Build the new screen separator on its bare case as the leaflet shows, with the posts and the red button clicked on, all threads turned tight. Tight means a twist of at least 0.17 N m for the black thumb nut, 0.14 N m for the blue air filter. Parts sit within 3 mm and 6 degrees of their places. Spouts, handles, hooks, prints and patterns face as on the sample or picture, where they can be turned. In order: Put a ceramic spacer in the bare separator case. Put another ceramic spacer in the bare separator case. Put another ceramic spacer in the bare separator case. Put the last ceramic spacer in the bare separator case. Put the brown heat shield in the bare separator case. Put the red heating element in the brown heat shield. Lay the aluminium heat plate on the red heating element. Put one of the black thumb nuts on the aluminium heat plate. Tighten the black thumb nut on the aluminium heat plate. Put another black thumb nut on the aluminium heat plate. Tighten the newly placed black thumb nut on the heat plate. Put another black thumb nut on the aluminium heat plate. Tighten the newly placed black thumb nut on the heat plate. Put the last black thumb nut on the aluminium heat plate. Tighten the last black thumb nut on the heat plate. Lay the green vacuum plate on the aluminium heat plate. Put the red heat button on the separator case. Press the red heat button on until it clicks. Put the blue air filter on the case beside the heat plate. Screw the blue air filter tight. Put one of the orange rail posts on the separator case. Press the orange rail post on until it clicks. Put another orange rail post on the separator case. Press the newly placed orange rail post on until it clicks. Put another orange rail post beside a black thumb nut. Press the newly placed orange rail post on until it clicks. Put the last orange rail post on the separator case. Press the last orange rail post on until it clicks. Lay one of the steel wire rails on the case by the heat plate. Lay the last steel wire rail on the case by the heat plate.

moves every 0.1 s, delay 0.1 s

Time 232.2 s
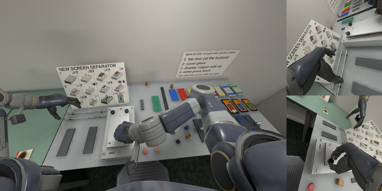C551 R480624277501600500403502525016t515531624i523562626m506563625r490540566l479538559e567588315 L403614310500600500431500428086t515504625i523403626m507403625r490460566l478461560e388606231 E494552

R500498500500457501500t501508498i500495499m500497499l500501500
R500499500499459501500t500502500i500499500m500498500
R500499500499459501500t501510497i499495498m500495498r500500499l500501499
R500499500499458501500t500497501i500501500m500501501r500500501l500500501
R500499500499454501500t499497501i501502500m500501501r500500501
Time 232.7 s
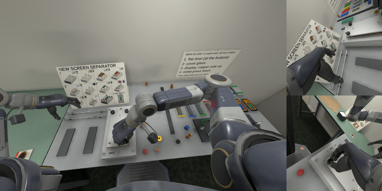C551 R480624277501600500415501447002t516539623i523556624m506557624r490540566l478540559e575575317 L403614310500600500431500428086t515504625i523403626m507403625r490460566l478461560e388606231 E494552

R501499499500449501500
R501499499500446501500e455501507
R500500499500445500500r500500499
R500500499500445500500e444488503
R500500498500445500500e446483500
